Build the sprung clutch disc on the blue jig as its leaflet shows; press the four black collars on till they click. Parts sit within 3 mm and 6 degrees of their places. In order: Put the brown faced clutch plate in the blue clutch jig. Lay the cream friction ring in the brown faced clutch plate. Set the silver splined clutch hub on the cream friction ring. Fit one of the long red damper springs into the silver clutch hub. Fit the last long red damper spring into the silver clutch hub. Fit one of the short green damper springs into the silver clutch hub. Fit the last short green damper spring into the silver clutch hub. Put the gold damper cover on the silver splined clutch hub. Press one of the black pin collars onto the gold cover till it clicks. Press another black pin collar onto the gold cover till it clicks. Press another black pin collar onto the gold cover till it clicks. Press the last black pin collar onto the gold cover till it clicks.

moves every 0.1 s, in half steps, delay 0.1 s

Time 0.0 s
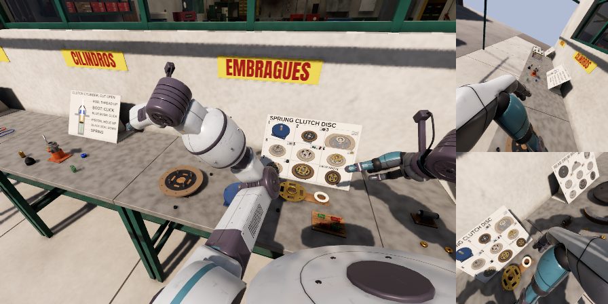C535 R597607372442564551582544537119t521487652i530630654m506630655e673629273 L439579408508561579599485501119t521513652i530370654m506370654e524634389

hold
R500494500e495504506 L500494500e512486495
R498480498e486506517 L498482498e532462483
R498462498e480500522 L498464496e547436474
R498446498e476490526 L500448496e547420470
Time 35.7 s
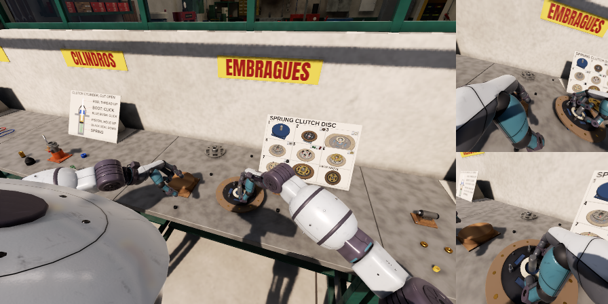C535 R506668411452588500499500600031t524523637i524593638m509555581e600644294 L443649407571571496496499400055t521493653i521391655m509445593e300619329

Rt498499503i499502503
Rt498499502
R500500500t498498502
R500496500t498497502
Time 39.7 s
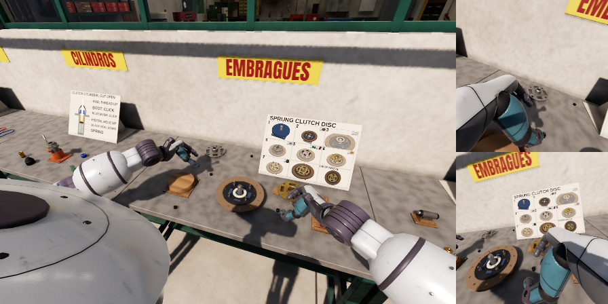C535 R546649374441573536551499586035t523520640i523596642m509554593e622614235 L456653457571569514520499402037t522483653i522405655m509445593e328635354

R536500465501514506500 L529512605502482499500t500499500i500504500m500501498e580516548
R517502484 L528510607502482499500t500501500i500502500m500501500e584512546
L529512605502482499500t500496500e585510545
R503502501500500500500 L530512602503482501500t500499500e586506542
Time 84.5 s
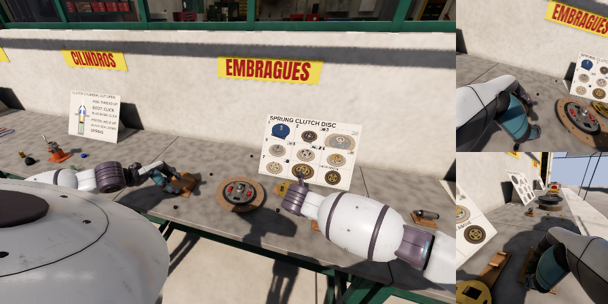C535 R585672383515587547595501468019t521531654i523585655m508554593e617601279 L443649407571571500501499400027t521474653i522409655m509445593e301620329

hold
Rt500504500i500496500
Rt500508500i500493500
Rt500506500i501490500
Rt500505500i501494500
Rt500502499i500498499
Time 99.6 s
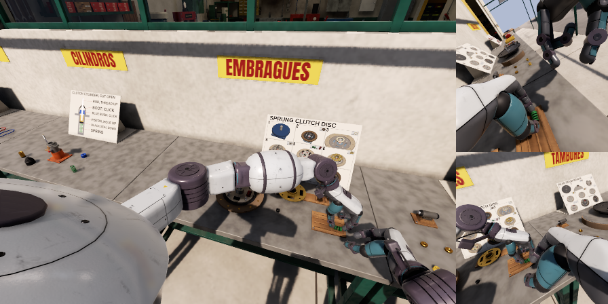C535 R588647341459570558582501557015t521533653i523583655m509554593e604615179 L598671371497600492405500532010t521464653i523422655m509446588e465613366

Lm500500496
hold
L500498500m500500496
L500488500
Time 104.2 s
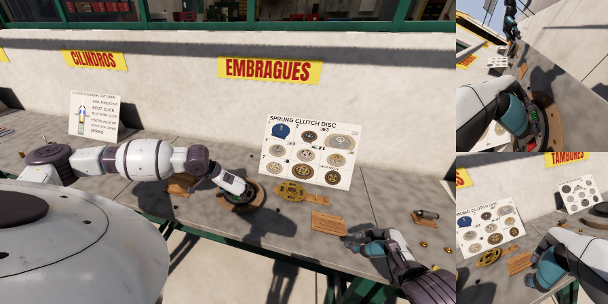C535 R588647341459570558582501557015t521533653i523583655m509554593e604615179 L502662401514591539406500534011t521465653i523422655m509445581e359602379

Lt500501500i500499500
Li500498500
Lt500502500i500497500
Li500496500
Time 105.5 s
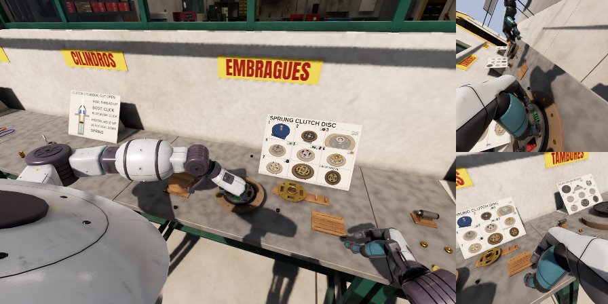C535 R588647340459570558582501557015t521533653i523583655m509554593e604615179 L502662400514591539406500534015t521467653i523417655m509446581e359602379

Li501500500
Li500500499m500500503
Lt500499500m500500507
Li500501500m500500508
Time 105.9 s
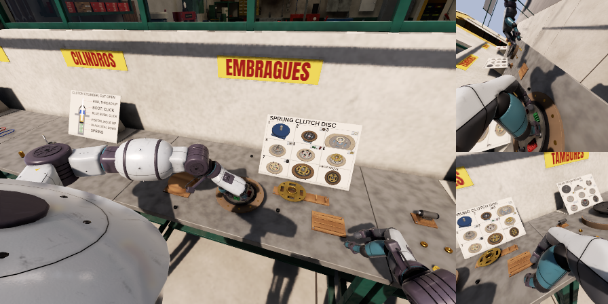C535 R588647341459570558582501557015t521533653i523583655m509554593e604615179 L502661400514591539406500534016t522467653i523417655m509446582e359602379

Lm500500507
Li500501500m500499505
Lm500500503
Lm499499502
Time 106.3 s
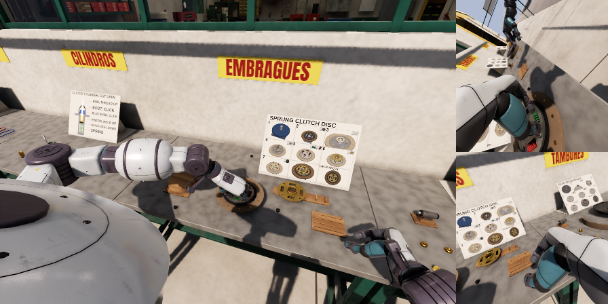C535 R588647341459570558582501557015t521533653i523583655m509554593e604615179 L502661400514591539406500534014t522466653i523417655m509446591e359602379

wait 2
Rt500499500i500502500
Rt500489502i499513502
Rt500473503i499526502
Rt501464501i499539499
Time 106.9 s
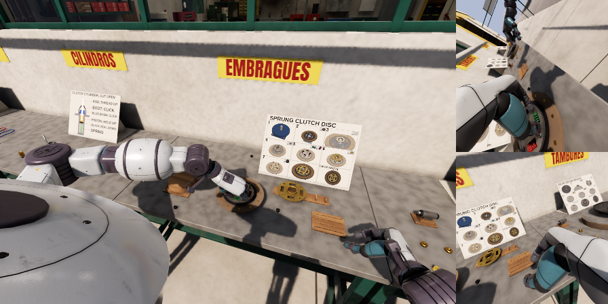C535 R588647341459570558582501557024t521528654i522590656m509554593e604615179 L502661400514591539406500534015t522467653i523417655m508445592e359602379

Rt501465497i500530497
Rt500477496i500521496
hold
hold
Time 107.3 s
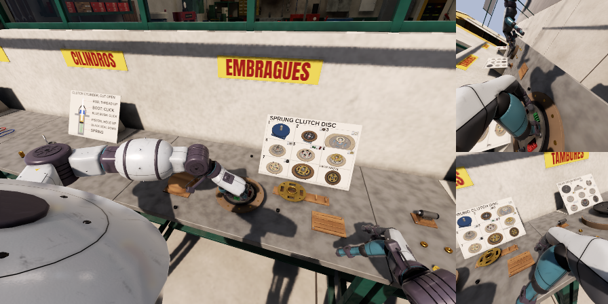C535 R588647341459570558582501557081t522489653i522627654m509554593e604615179 L502661400514591539406500534015t522467653i523417655m508445592e359602379

hold
hold
R496502514498496496500t500506502i500491502 L500482500e496482500
R490502533496492493500t500509502i500488502 L498462501499498498500
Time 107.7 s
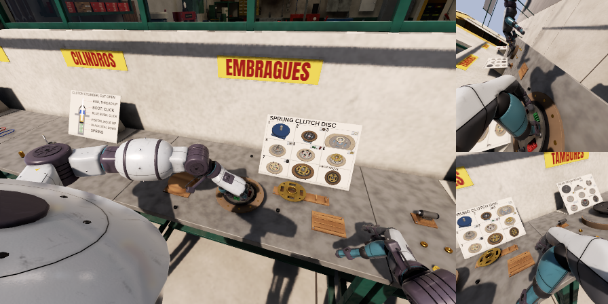C535 R588647341459570558582501557084t521487652i522629653m509554593e604615179 L502661400514591539406500534015t522467653i523417655m508445592e359602379

R483506557491488487500t500512501i500486501 L490444503495492496500
R478508578488484482500t500512500i500488500 L480446506489484492500
R471510593483480477500t500509500i499489500 L468462508483478489500
R470512600482478475500t500509500i500489498 L464484508479472486500
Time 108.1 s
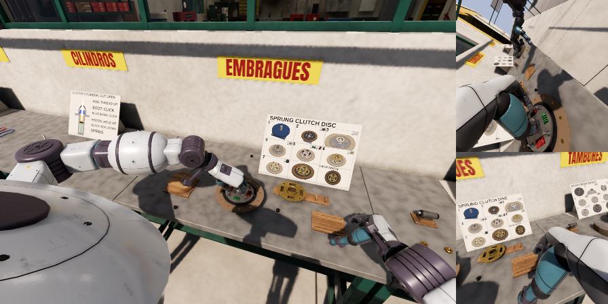C535 R585649352461578550576497564061t521501653i522612655m509554593e612609192 L500650400515592536404505527015t522467653i523417655m508445592e356598378

R468512601482478475500t500509500i500489492 L459498508479470486500e451512476
R468512601484478475500t500509497i502490486 L459500508478470485500e447510474
R468512601484478475500t500509492i501495490 L459498508478470485500
R467514599484478475500t502510486i502497492 L458502507476470486500
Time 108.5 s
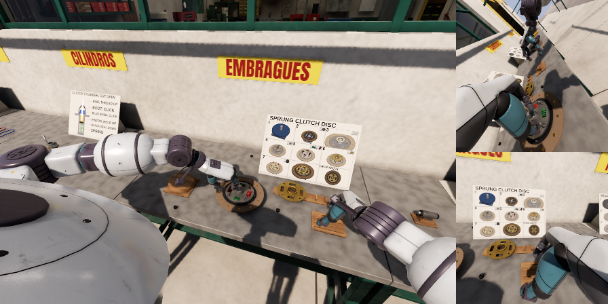C535 R579652372469589534564493576043t521512652i523597644m509554593e622597222 L492649401518595525402517505015t522467653i523417655m508445592e346599374

R468510601484480475500t503509485i501498496 L458498507478470485500
R467512599482480475500t501506499i501495496m500500499 L458500507478468485500
R467512599482478475500t499498502i500499498m500501500e479434650 L458500507478468485500
R467514599484478475500t500501496i500500498e470434646 L458500507478470485500
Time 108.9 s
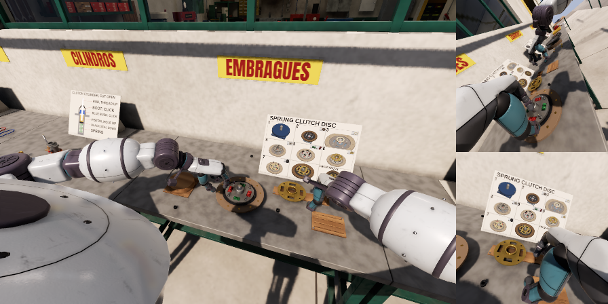C535 R573655391481596518551494586031t524522641i524593638m509554592e623588252 L484649402523596514405526480015t522467653i523417655m508445592e336603368

R471512598486478474500t500502495i500500501e462442636 L457498509478470485500
R470520591485480476500t500500497i500500499e459468627 L458500507478470485500
R476530577488484482500t500500499e461480605 L460500506479470486500
R482542555491488487500t500501500i500498499m500499499e467492582 L458500507479470486500
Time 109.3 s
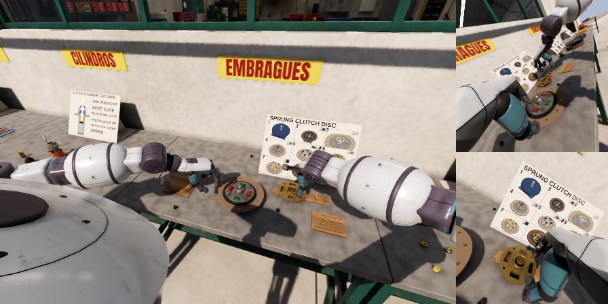C535 R567659410495600506536496593031t523522638i524593637m509555593e616577280 L476649403532595505415531456015t522467653i523417655m508445592e327606361

R491546530t501500498i500501500m500499500 L457500505476470486500
R497536511t501500497 L459498504478468485500
R502522499502500499500i500501500m500500501 L459500504479468486500
L459502504479470486500
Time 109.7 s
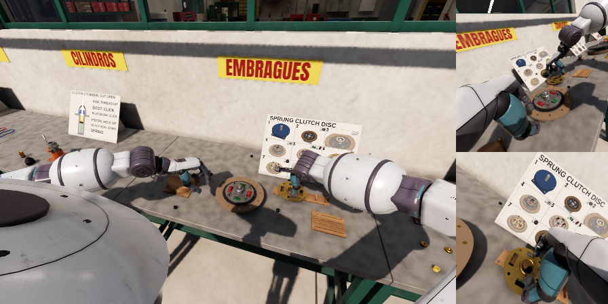C535 R566667415500600502532498595030t524523636i524593637m509554592e611577292 L468649404541591498430530435015t522466653i523417655m508445592e319608354

L458500507478470485500
L458502507478470485500e467500463
L457500505478468485500
L457502505477470487500
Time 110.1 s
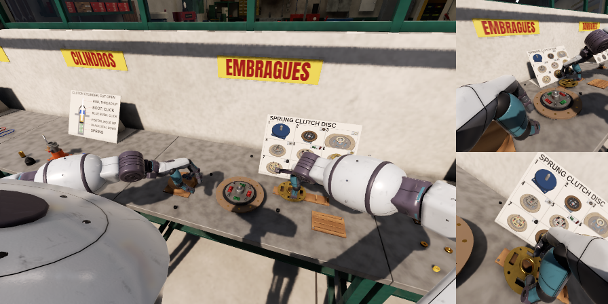C535 R566667415500600503532497595031t524523635i524593637m509554593e611578292 L460649405551586494449525418015t522467653i523417655m508445592e312610346

L457502505477470487500
L459502504479470486500
L459502504478468485500
L457502505478468485500
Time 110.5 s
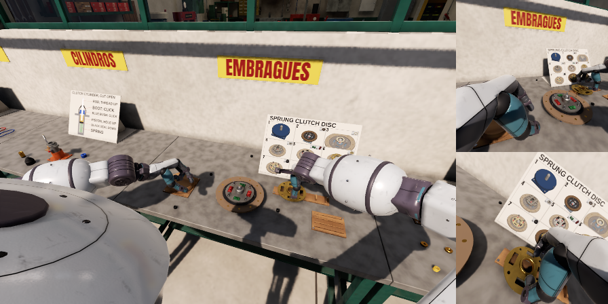C535 R566668415500600503532497595031t524523635i524593637m509554593e611578292 L452649406560579493470515406015t522467653i523417655m508445592e306610339

L459500504479470486500
L464502501480474488500
L474502503484480491500
L481504503490486494500
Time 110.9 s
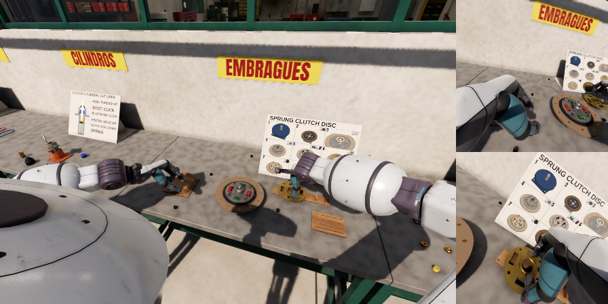C535 R566667415500600503532497595031t524523635i524593637m509554593e611578292 L444649407569572495491502400015t522467653i523417655m508445592e301610332

hold
hold
hold
hold
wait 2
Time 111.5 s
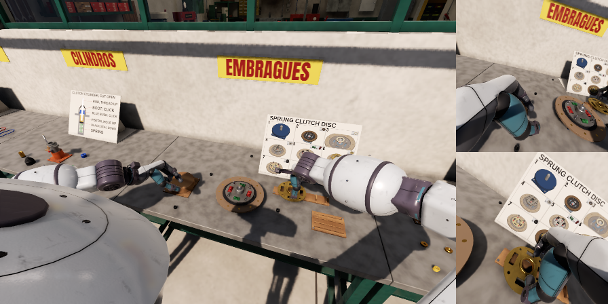C535 R566667415500600503532497595031t524523635i524593637m509554593e611578292 L443649407570571496495500400015t522467653i523417655m508445592e300610330

R498512505
R498522513
R499530514
R499526512
R500524504
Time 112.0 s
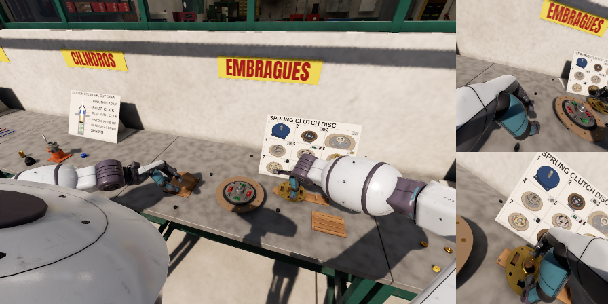C535 R565671417500600503532497595031t524523635i524593637m509554593e610579294 L443649407570571496495500400015t522467653i523417655m508445592e300610330

R500520500
hold
hold
R502510499t500500501
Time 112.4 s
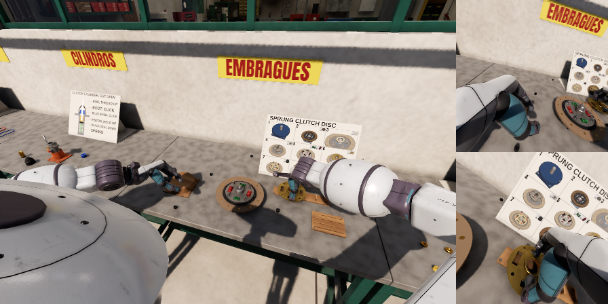C535 R565674418500600503532497595030t524523634i524594637m509554593e610581295 L443649407570571496495500400015t522467653i523417655m508445592e300610330

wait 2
Rt500503499i501496498
Rt500504499i501495498
Ri501495499
Rt500504500i500499500
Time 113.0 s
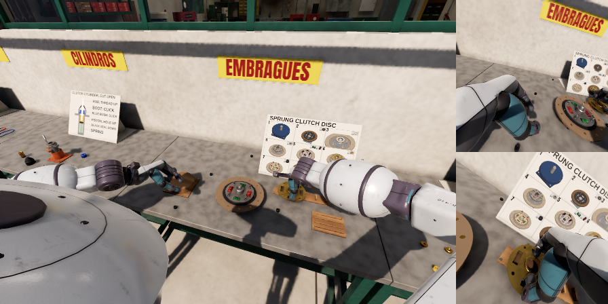C535 R565674417500600503532497595026t524526633i525590635m509554593e610581295 L443649407570571496495500400015t522466653i523417655m508445592e300610330

Rt500505500i500501500
Rt500500501i500499500
Rt501505499i501493498m500500498
Rt501510497i502487496m500499496
Rt502516495i503483494
Rt501515496i502486495m500500496
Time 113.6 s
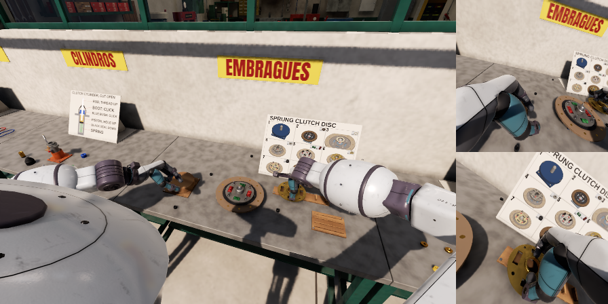C535 R565674417500600503532497595023t524528632i525588634m509554591e610581295 L443649407570571496495500400015t522467653i523417655m508445592e300610330

R502502499t501516496i502485495m500500496
R500494500m500500496
R500478500m500500496e500484496
R500460500i503484495m500500496e499474494
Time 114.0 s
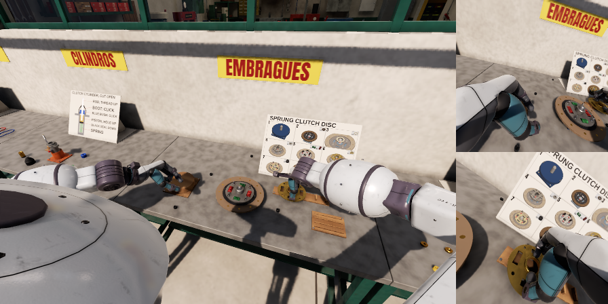C535 R565674417500600503532497595022t524529633i525588634m509554586e610581295 L443649407570571496495500400015t522467653i523417655m508445592e300610330

R497438499t502517494i503484494m500500496
R489428497
R467426497m500501497
R441440496e487470514
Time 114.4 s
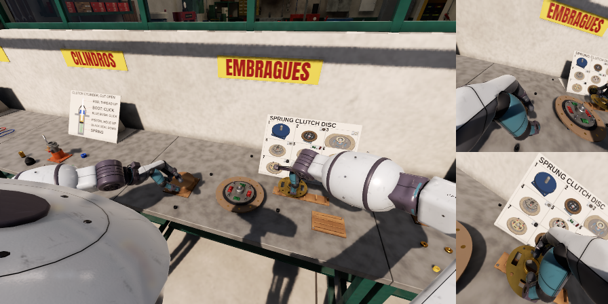C535 R565664417500600503532497595021t524529634i526587635m509554582e610576293 L443649407570571496495500400015t522466653i523417655m508445592e300610330

R412458493e479472529
R399472491i502484494m500501499e473474539
R392482490e470478546
R394486489e464478551
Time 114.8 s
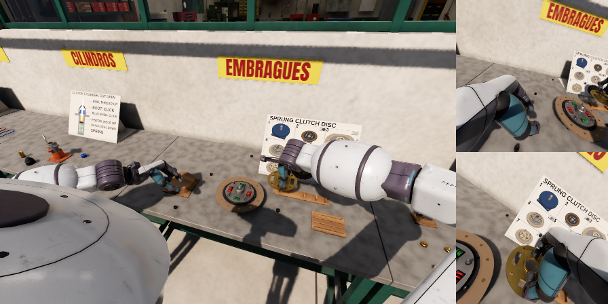C535 R550654416500600503532497595022t524529634i525587635m509555579e607571297 L443649407570571496495500400015t522467653i523417655m508445592e300610330

R392486490e462478552
R391486488e459480554
R391484488500500500500e455482556
R394486489e454480554
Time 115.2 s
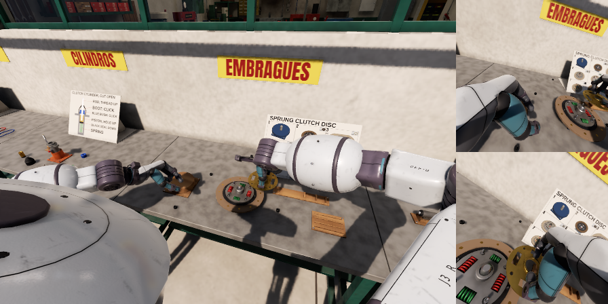C535 R528652413500600503532497595022t524529634i525587636m509556579e599567308 L443649407570571496495500400015t522467653i523417655m508445592e300610330

R405496492e452488555
R421510493e459494547
R452526494e473510535
R480536497e486518521 L500500500
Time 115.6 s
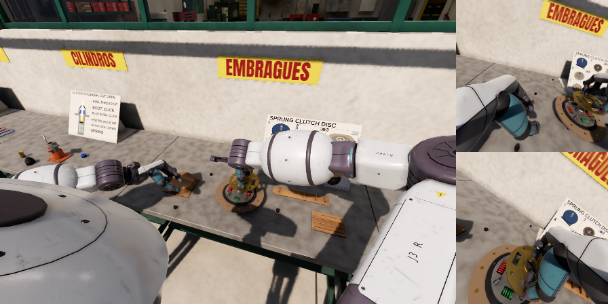C535 R509651411501600503532497595022t524529634i525587636m509556579e590564318 L442649407570571496495500400015t522467653i523417655m508445592e300610330

R497536499e497520511
R502532499e500514504
R500516500501500502500 Le501494502
hold
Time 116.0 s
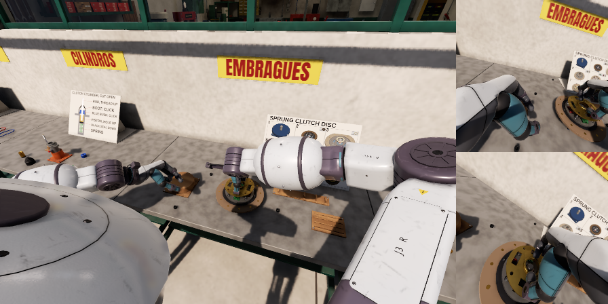C535 R507658411501600503532497595022t524529634i525587636m509556579e589568321 L443649407570571496495500400015t522466653i523417655m508445592e300610330

hold
hold
hold
hold
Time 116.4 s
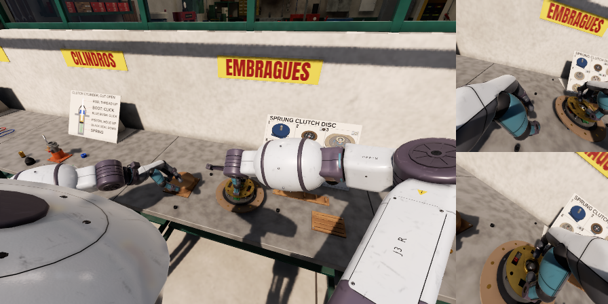C535 R507659411500600503533497595022t524529634i525587636m509556579e589568321 L443649407570571496495500400015t522467653i523417655m508445592e300609330

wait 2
R502500499501498502500
R502502499500498504500
R502504499501498506500
R503504501501496506500
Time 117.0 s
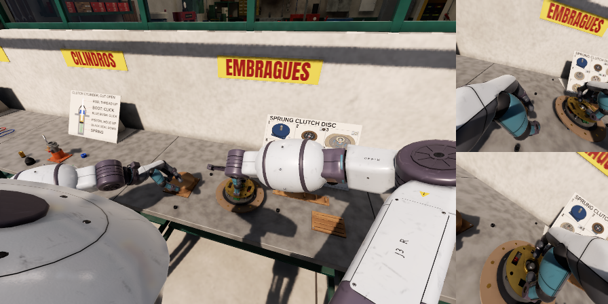C535 R507660411498600503532498595022t524529634i525587636m509556579e589568321 L443649407570571496495500400015t522467653i523417655m508445592e300609330

R502506499
R502508499500498504500
R500512500
R500514500
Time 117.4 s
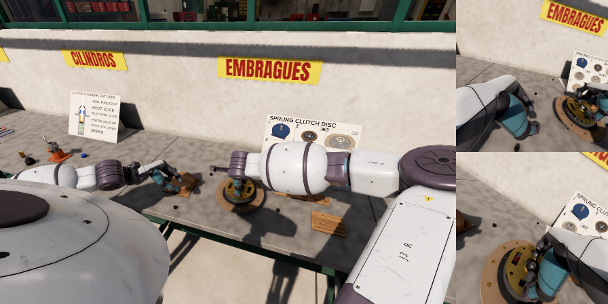C535 R507661411495600503530498595022t524529634i525587636m509556579e591570319 L443649407570571496495500400015t522467653i523417655m508445592e300609330

R500514500
R500512500
R500510500
R500508500
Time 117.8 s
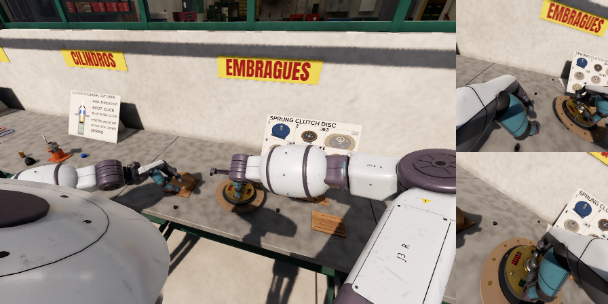C535 R507664411495600503530499595022t524529634i525587636m509556579e592573320 L443649407570571496495500400015t522467653i523417655m508445592e300609330

R500504500
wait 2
R500502500t500509497i501491497
Rt500500501i500499500
Rt500499500i500501500
hold
Rt500498500i500502500
Rt500498500i500502500
Rt500494502i499506501m500500501
Rt500495501i499506500m500499506
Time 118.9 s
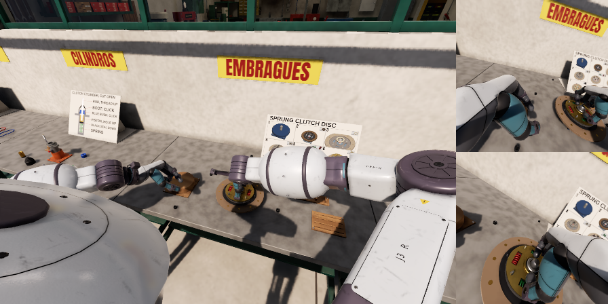C535 R507665411495600503530498595025t524527634i525589636m509556579e592573320 L443649407570571496495500400015t522467653i523417655m508445592e300609330

Rt500497500i499504500m500500507
Ri500501500m500500507
Ri500499500m500500507
Rm500499506
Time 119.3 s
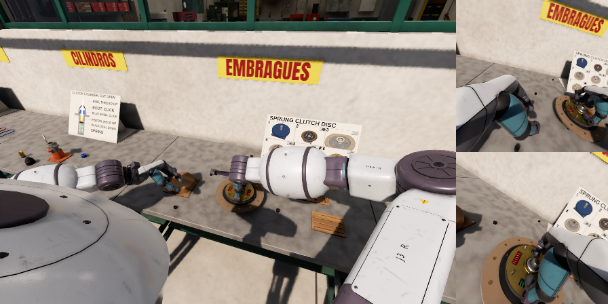C535 R507665411495600503530498595032t524523634i524594636m509555586e592574320 L443649407570571496495500400015t522467653i523417655m508445592e300609330

Ri500499500m500499505
hold
hold
hold
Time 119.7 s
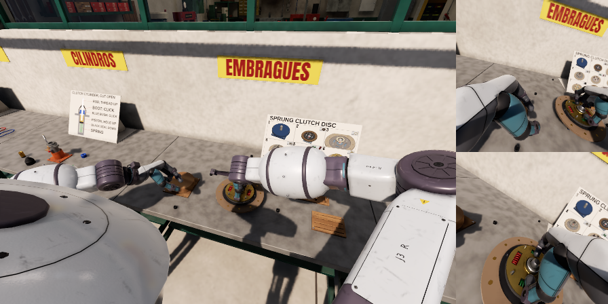C535 R507665411495600503530498595030t524523634i524593636m509554592e592574320 L443649407570571496495500400015t522467653i523417655m508445592e300609330

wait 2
R500492500t500504499i501496499
R500478500t500507499i501493499
R502454499t500510499i501490499e500472491
R509438495501500502500t500509500i501495500e510464476
R536448483503500510500t500502500i501495500e540484444
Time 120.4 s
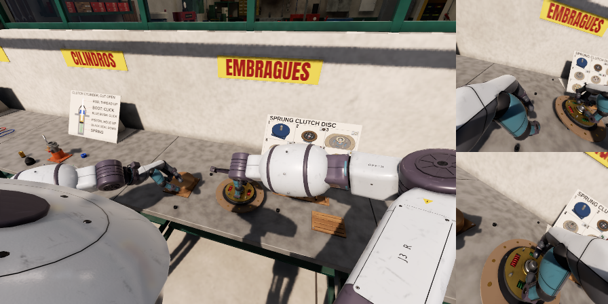C535 R507661411494600503530498595021t524529633i525587635m509554592e592571319 L443649407570571496495500400015t522467653i523417655m508445592e300609330

R568478466504500520500i501496500e576516405
R594508456506500528500t500499500i500497500e595544376
R605526450506500533500t500502500e591558365
R605538450506500536500t500504500e582566358
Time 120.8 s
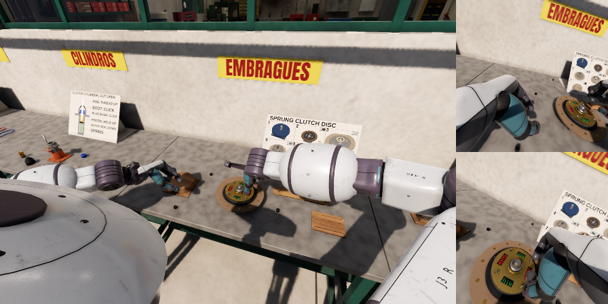C535 R517655406483598507530499595015t524532634i526581635m509554592e604572303 L442649407571571496495500400015t522466653i523417655m508445592e299609330

R602538449507500535500t500502499i500497499e568562357
R599540451506502533500t500501500i500499500e554558364
R595542453507502530500e538550373
R579548462505500527500t500501500e526540404
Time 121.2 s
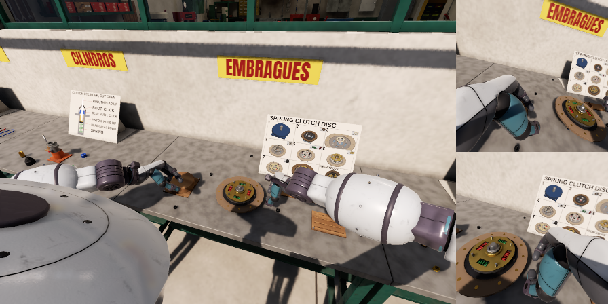C535 R537662396461592511531501595012t524535633i526580635m509554592e618584275 L442649407570571496495500400015t522467653i523417655m508445592e300609330

R558554473505500522500i500501500
R527552488
R505544497
R494524501
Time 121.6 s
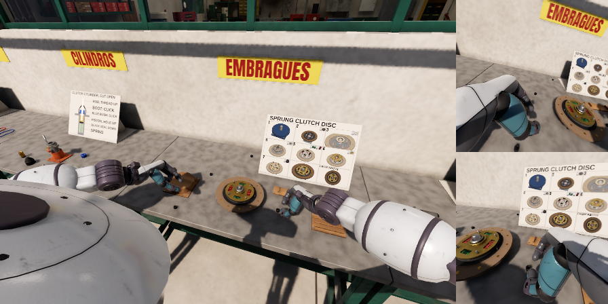C535 R548671391448584514531503595011t524536633i526581635m509554592e622591261 L443649407570571496495500400015t522467653i523417655m508445592e300609330

hold
hold
hold
hold
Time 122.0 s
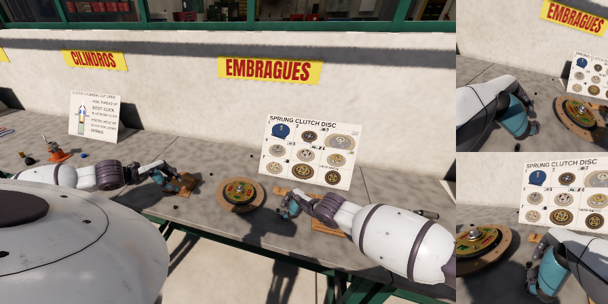C535 R548674391448584514531503595011t524536633i526581635m509554592e622593262 L442649407570571496495500400015t522467653i523417655m508445592e300609330

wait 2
R494506510
R489510517
R485516522
R487518518
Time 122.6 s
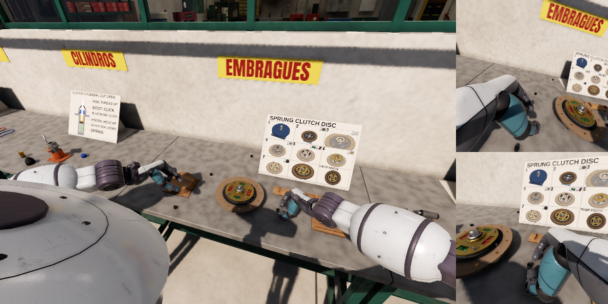C535 R546675392448584514531503595011t524536633i526581635m509554592e621593264 L443649407570571496495500400015t522467653i523417655m508445592e300609330

R490518510
R495516503
R498508501
hold
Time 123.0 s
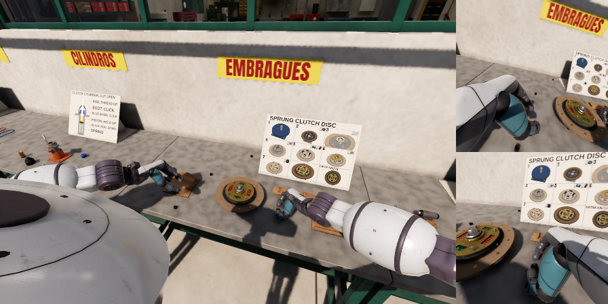C535 R544678395448584514531503595011t524536633i526581635m509554592e620594268 L443649407570571496495500400015t522466653i523417655m508445592e300609330

R500502500
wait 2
Rt499503500i500497500
Rt499504500i500496500
Rt500504500
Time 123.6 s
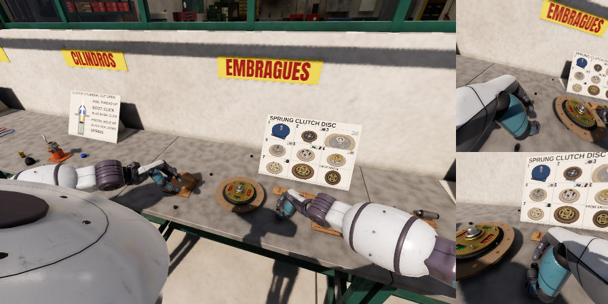C535 R544679395448584514531503595009t524537633i526579635m509554592e620595268 L442649407570571496495500400015t522467653i523417655m508445592e300609330

Ri501496500
Ri501496500
Rt500502500i501496500
Rt499503500i500496500
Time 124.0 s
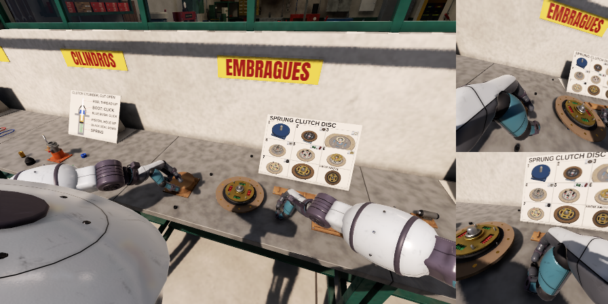C535 R544679395448584514531503595004t525540633i527575635m509554592e620595268 L443649407570571496495500400015t522467653i523417655m508445592e300609330

Ri500496500
Rt500499500i499500500
Rt500501499i500499499m500500499
Rt500503499i500497498m500499496
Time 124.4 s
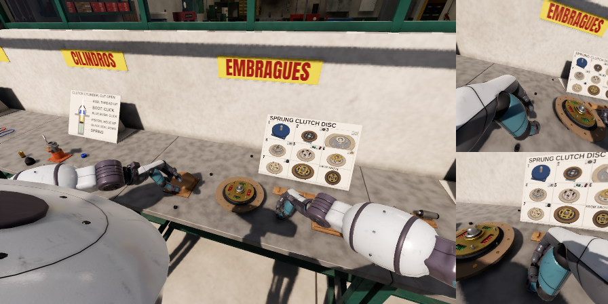C535 R544679395448584514531503595002t524541633i527573635m509554592e620595268 L442649407570571496495500400015t522467653i523417655m508445592e300609330

Rt500502499i500498499
Rt500502500m500500496
Rm500500497
Rm500501497
hold
